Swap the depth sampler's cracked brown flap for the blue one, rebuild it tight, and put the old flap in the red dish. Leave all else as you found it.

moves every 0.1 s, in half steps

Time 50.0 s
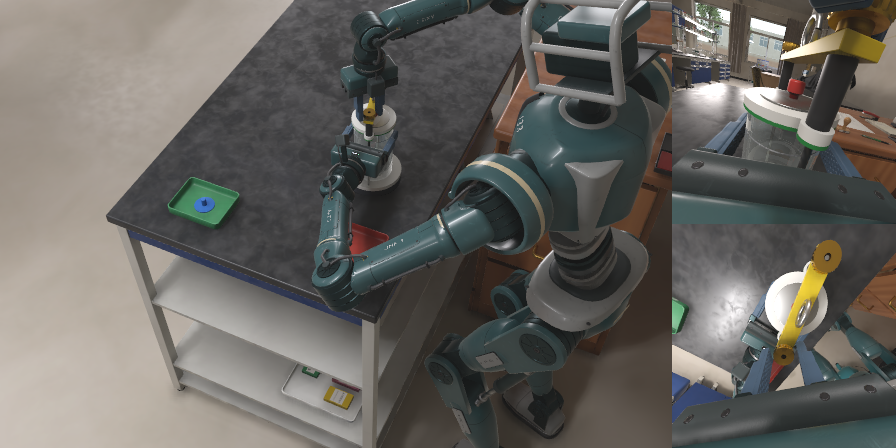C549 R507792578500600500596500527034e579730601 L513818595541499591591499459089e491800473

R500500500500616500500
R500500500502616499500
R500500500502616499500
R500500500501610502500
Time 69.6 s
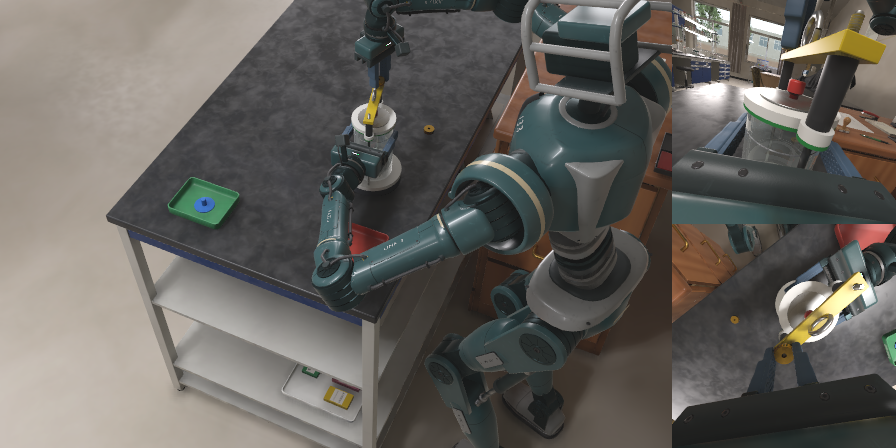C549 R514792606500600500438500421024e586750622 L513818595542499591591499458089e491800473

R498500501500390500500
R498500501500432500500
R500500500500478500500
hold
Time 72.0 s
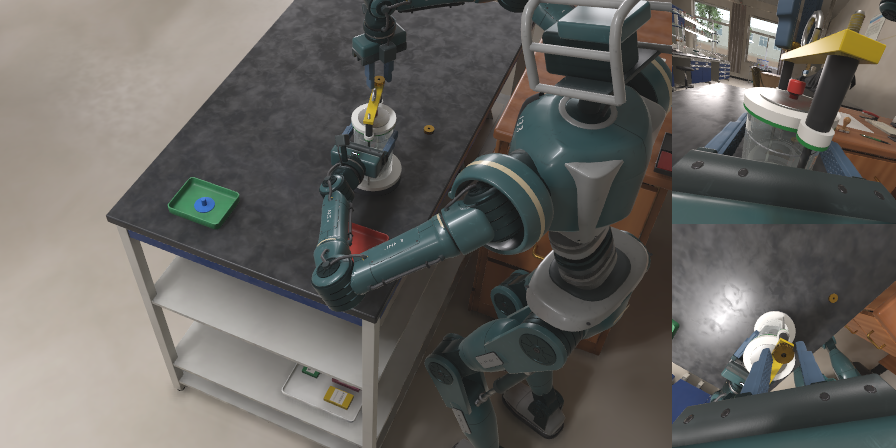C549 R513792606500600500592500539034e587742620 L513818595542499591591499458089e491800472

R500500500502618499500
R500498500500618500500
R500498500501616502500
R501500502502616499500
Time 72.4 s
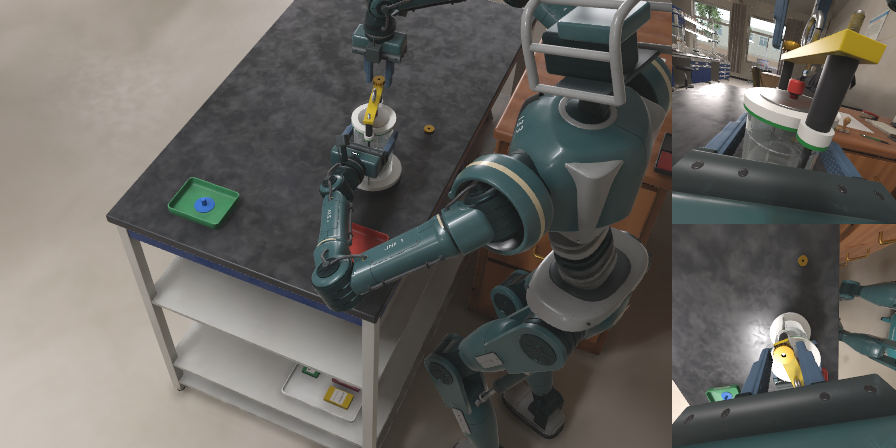C549 R514792606500600500588500452034e588738618 L513818595542499591591499458089e491800472

R500500500502608499500
R500500500500568500500
R502500499500516500482
R500500500500454500500
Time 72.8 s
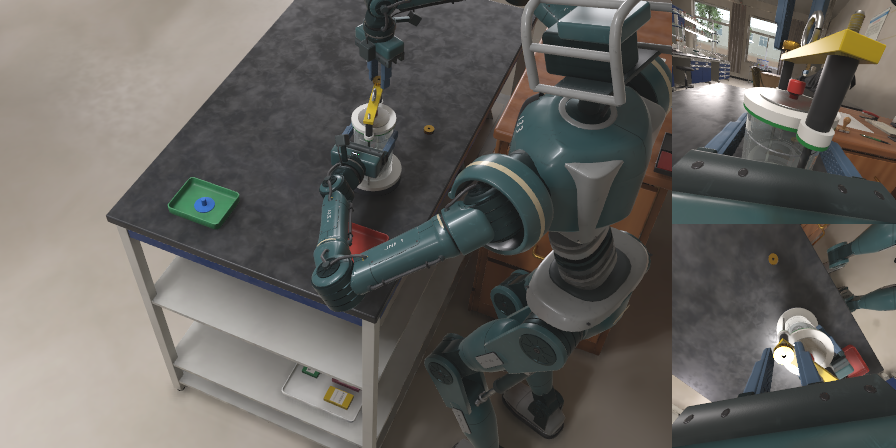C549 R514792606500600500567500426026e588736617 L513818595542499591591499458089e491800472

R500500500498404501500
R500500500497386500500
R502500499499384498500
R502500499500382500500
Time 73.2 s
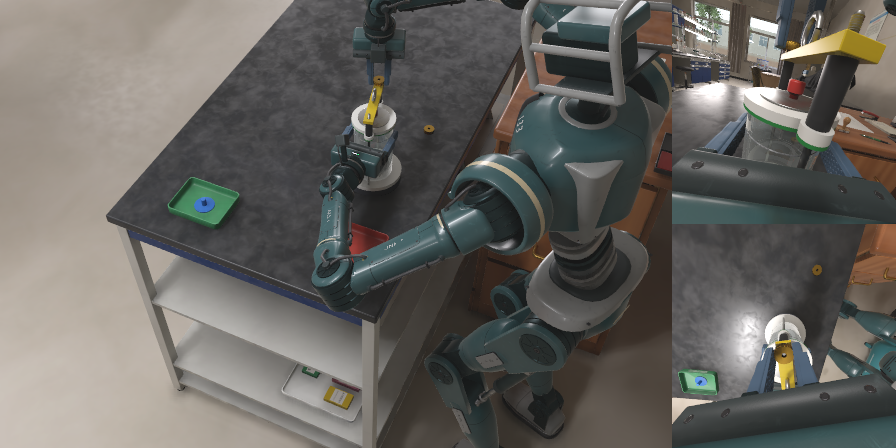C549 R513792606500600500600500502024e588739619 L513818595542499591591499458089e491800472

R502500499499382498500
R502500499499382498500
R502500499499384498500
R502500499499384498500
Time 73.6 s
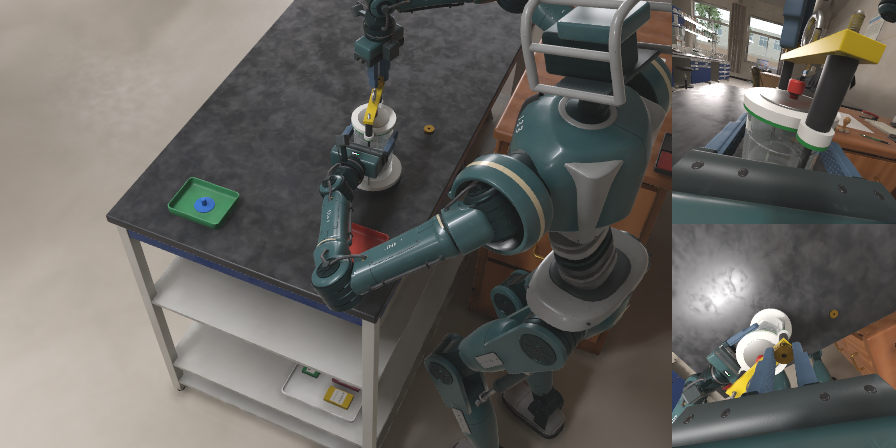C549 R513792606500600501561500579024e587742620 L513818595542499591591499458089e491800472

R502500499499382498500
R502500499499382498500
R502500499499384498500
R503500500499384498500
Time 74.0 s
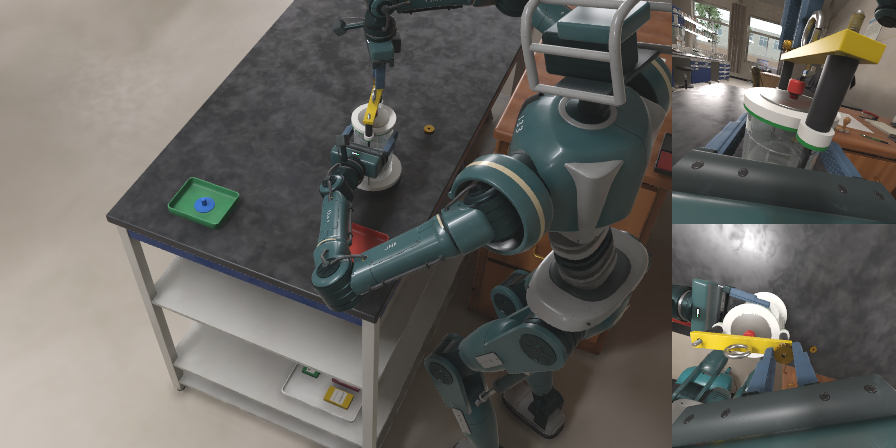C549 R513792606499600501477499597024e587745621 L513818595542499591591499458089e491800472

R503500500498382497500e497504500
R503500500498382497500
R503500500499384498500
R503500500499384498500
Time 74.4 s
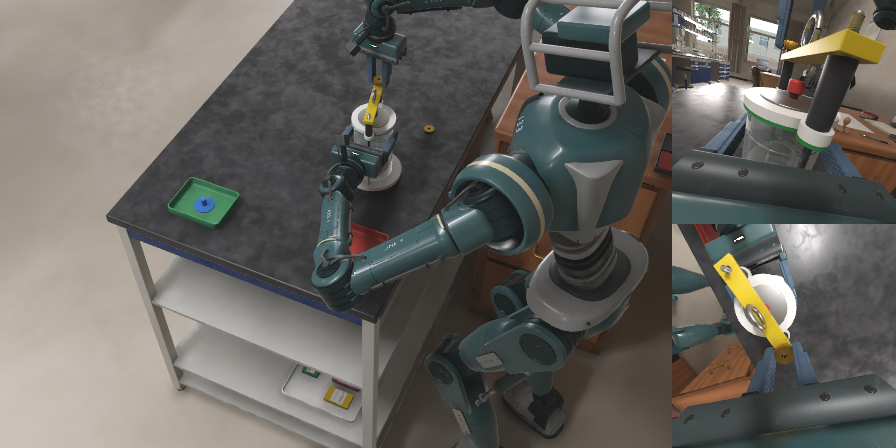C549 R513792606499600501409499542024e587747621 L513818595542499591591499458089e491800472

R501500502499382498500
R501500502498382497500
R501500502498384497500
R501500502499384498500
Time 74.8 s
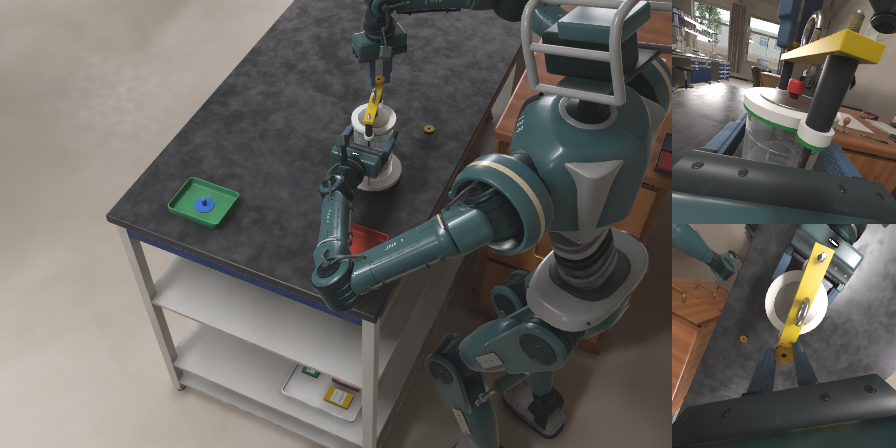C549 R514792606500600500410500456024e586749622 L513818595542499591591499458089e491800472

R501500502500382500500
R500500500500382500500
R500500500499392498500
R500500500499432498500
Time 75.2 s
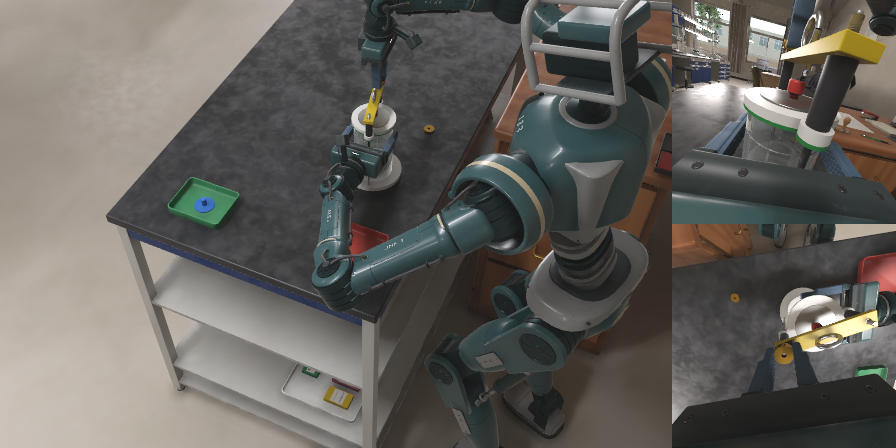C549 R514792606500600500471500404024e586750622 L513818595542499591591499458089e491800472

R500500500500484500510
R500502500500546500500
R500502500500594500500
R500500500501614502500
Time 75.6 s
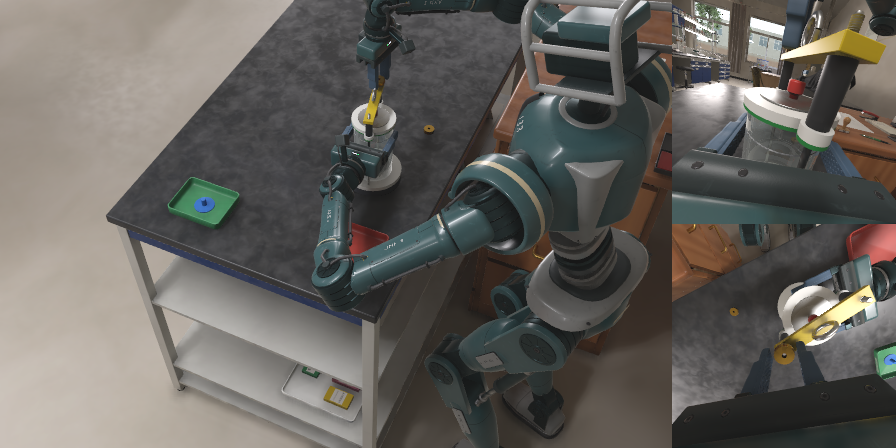C549 R514792606500600500433500425034e586750622 L513818595542499591591499458089e491800472

R500498500503616500500e500488497
R500498500500618500500
R500500500500618500500
R500502500500616500500
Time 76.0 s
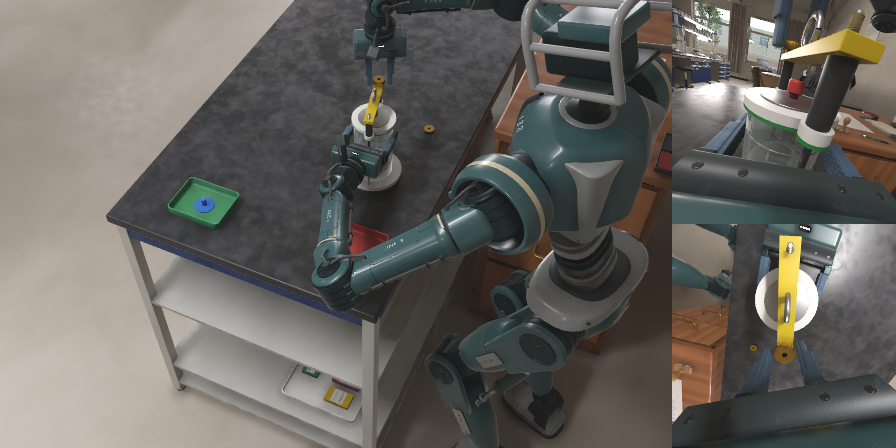C549 R514792606500600500400500506034e586748621 L513818595542499591591499458089e491800472

R499500498501616502500
R500500500503618500500
R501500502502618499500e502484496
R500500500500616500500
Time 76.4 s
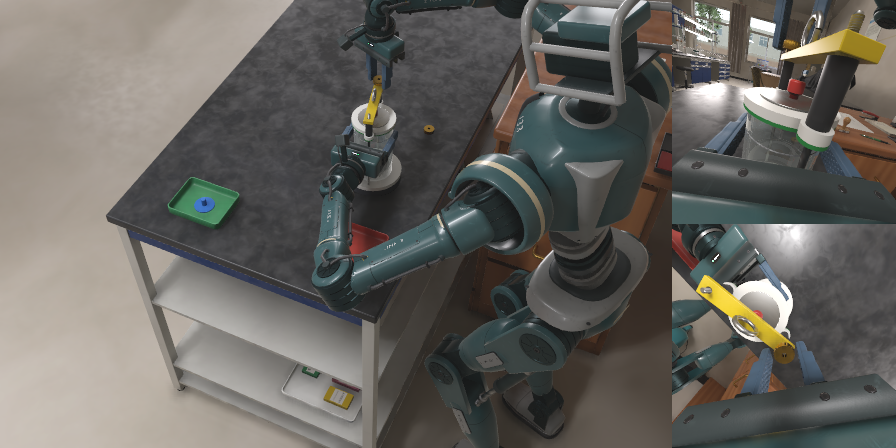C549 R514792606501600500442500581034e586746621 L513818595542499591591499458089e491800472

R500500500501616502500
R500500500501618502500
R500498500501618502500
R500500500502616499500
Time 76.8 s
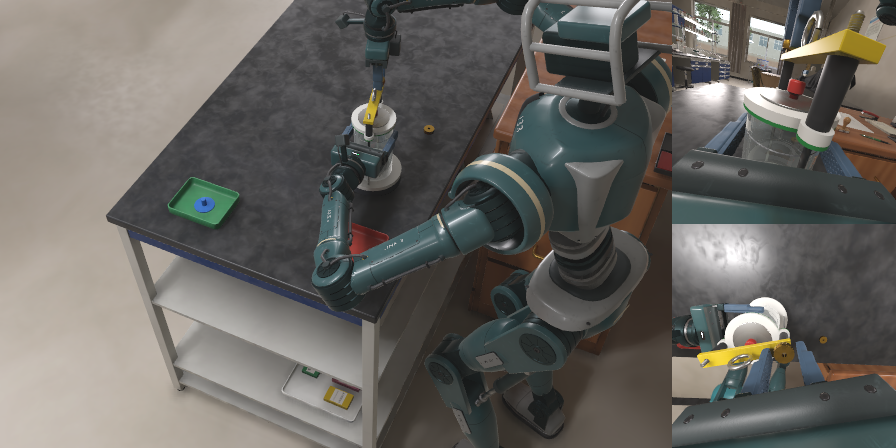C549 R514792606500600500527500596034e587744621 L513818595542499591591499458089e491800472

R500500500502616499500
R500500500501618502500
R501500502501618502500
R500500500500616500500
